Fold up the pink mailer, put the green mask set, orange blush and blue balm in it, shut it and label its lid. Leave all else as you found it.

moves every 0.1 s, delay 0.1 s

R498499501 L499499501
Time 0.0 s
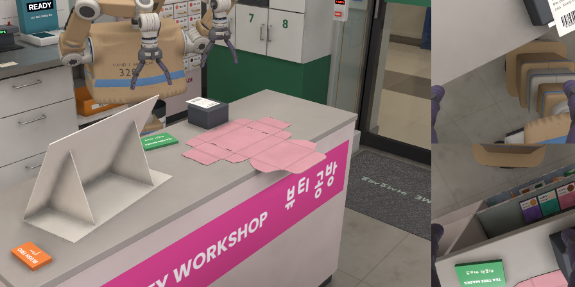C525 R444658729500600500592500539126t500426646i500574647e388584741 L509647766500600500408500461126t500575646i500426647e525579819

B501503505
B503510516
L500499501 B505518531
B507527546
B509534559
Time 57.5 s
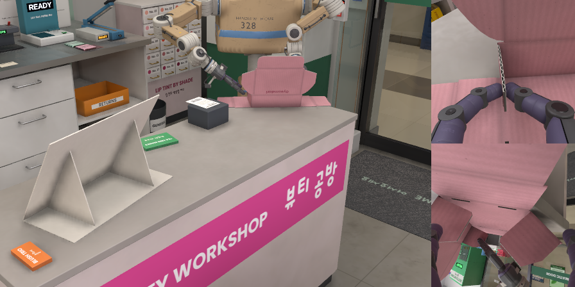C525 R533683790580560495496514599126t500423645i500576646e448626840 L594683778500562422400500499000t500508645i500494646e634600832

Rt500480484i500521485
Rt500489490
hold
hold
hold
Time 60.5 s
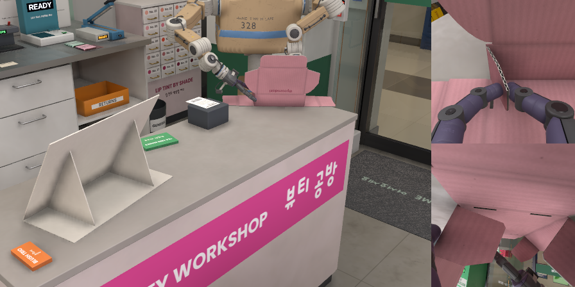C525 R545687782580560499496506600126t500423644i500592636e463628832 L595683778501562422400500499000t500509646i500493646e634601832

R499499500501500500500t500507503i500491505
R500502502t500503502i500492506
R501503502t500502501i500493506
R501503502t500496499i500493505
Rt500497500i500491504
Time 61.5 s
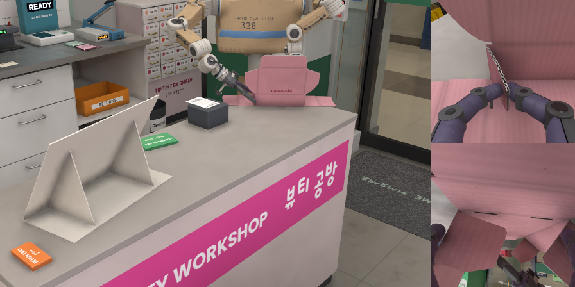C525 R545688782580560501496504600126t500428646i500572647e464628831 L595683778500562422400500499000t500509646i500493646e634600832

Rt500514503i500477503
Rt500490496i500516496
Rt500482494
Rt500485495
Rt500496498
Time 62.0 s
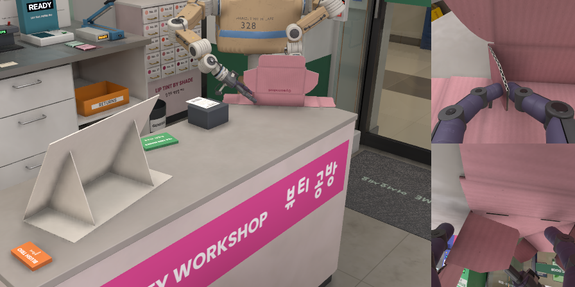C525 R545688782580560501496504600114t500432647i500562650e464628831 L594683778500562422400500499000t500509646i500493646e634600832

hold
Rt500501501
Rt500501501
R499497501t500496499i500505498
R494494501t500484491i500517491
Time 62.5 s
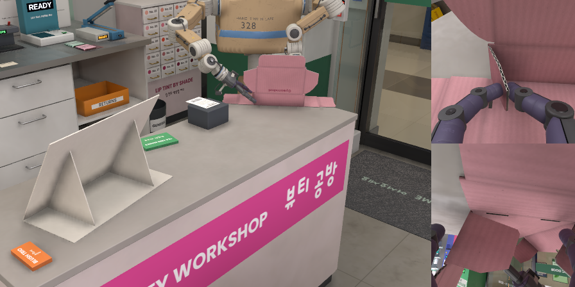C525 R545688782580560501496504600126t500427646i500571647e464628831 L594683778500562422400500499000t500509646i500493646e634600832

R490491502t500471481i500530483
R492493506500501501500t500475482i500527484
R495496509500502502500t500486488i500517488
R499499510500503502500
R502501510500503501500
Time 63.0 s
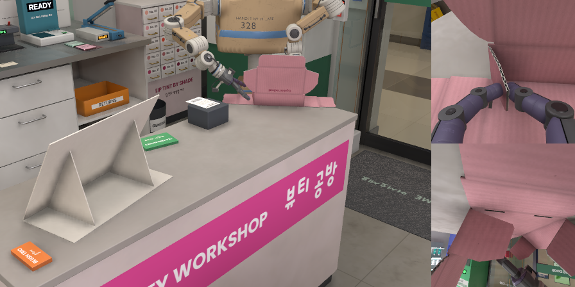C525 R541686783579561499498504600126t500399627i500600631e459626833 L594683778500562422400500499000t500509646i500493646e634600832

R502503510500503501500
R503502510501503502500
R503502511501503502500 Lt500488494i500510496
R503503510500503501500
R502503510500503501500
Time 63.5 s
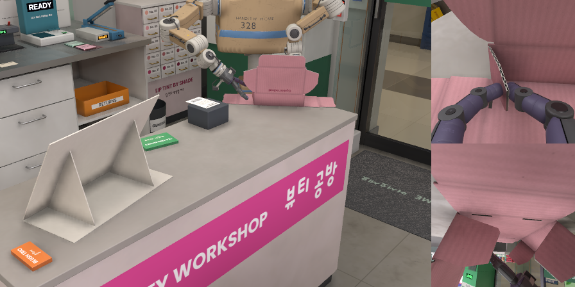C525 R542687788577563495504503600126t500399627i500601630e455629836 L594683778500562422400500499000t500509646i500493646e634600832

R502502510500503502500
R503502510500503502500
R502502509500502501500
R501500506
R501499503
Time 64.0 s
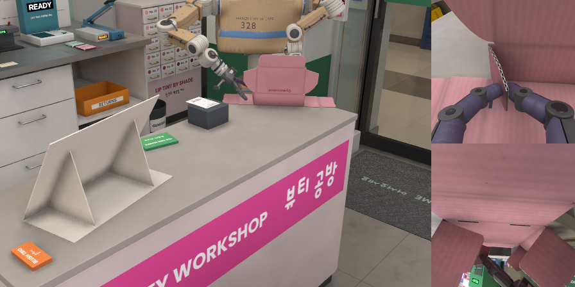C525 R542690793575565491509503600126t500399627i500601630e452631839 L594683778500562422400500499000t500508646i500493646e634600832

hold
hold
R508503500
R514508498501501500500
R516508497
R515504498
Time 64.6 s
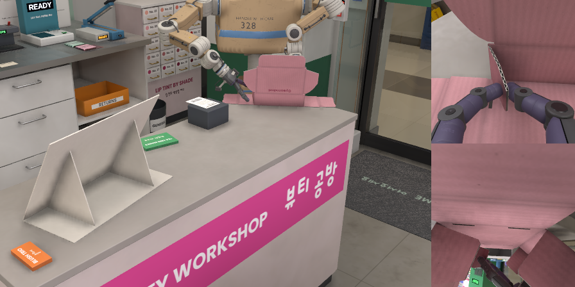C525 R545692793575565491509502600126t500399627i500601630e454632838 L594683778500562422400500499000t500508646i500493646e634601832

R513501499
R510500500
R508499501
R506498501
hold
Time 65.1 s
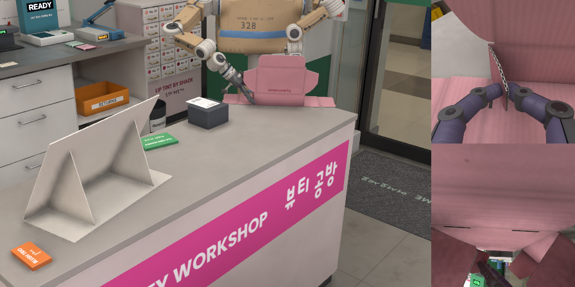C525 R551693792575565491510502599126t500399627i500601630e459634835 L594683778500562422400500499000t500508646i500493646e634600832

hold
R501499501
Ri500502498
Rt500506506i500494504
R502497500t500512511i500487509
R503495499500500499500t500512510i500487508
R503494499t500499499i500488508
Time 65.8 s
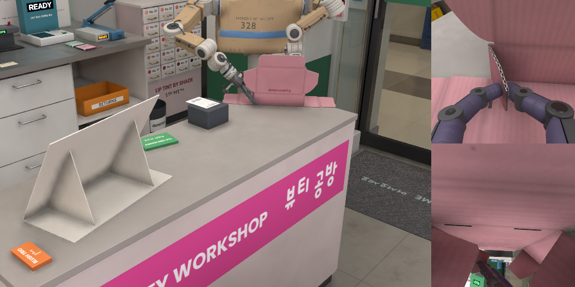C525 R552693791575565491510502599126t500405633i500595634e460634835 L594683778500562422400500499000t500508646i500493646e634601832

R502494500t500501500i500502498
R501494500499499499500t500510506i500493504
R500494499t500521511i500478510
R500495499500500499500t500525512i500466514
R500494500500500499500t500519508i500468512 L500501502
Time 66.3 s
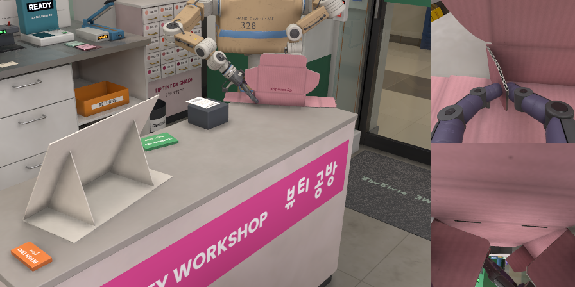C525 R552691791577564491509503600126t500416639i500587638e459633835 L595684778501562422400500499000t500508646i500492646e634601832

R500494500500500499500t500519507i500466509
R500494500499500499500t500519507i500469508
R500494500499500499500t500521508i500467508
R500495500500500499500t500529509i500462509
R499495500500500499500t500530507i500461508
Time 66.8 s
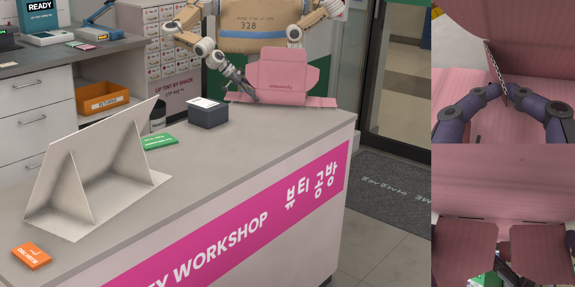C525 R551688790578562490510503599126t500424644i500573644e458633836 L595684778501563422400500499000t500508646i500492646e634601832

R499495501499499499500t500529506i500463507
R500495501499499499500t500525505i500466507
R500496501t500519504i500472507
R500498501t500514503i500480506
R500501501t500510503i500484505
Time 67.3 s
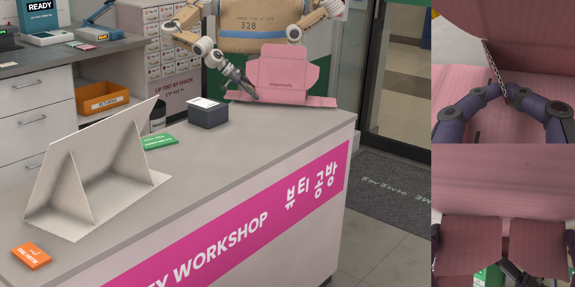C525 R551687789579560489511504599126t500428646i500574646e457633836 L594684778500563422400500499000t500508646i500492646e634601832

R501502501t500508502i500488504
R501502502t500506502i500490504
Rt500506502i500491503
Rt500511503i500482505
Rt500517504i500471507
